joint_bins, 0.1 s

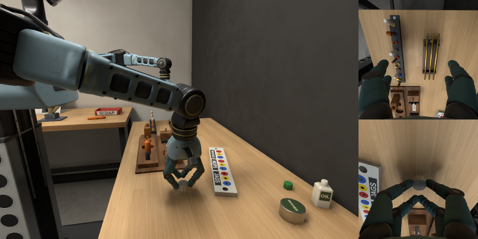R joints 88 60 -106 84 -79 69 17, 506 -332 37, -1 17 -99, -100 -6 0, 22, tips 19 -17 130, 19 21 131, -19 5 131, -19 -6 131. L joints 108 53 -113 88 -79 82 32, 522 303 152, 0 0 -100, 100 0 0, 112, tips 19 66 131, 19 -66 131, -19 -66 131, -19 66 131. Torso joints 673. Base. Camera 429 -747 309, 16 96 -25, 99 -17 -1

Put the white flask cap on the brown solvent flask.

135 129 132 135 130 137 134 15 128 129 128 128 127 127 128 127 128 128 129 128 128 128 128 128 128 128 128 255 128 128 128 128 128 128 128 128 128 128 128 128 128 128 128 128
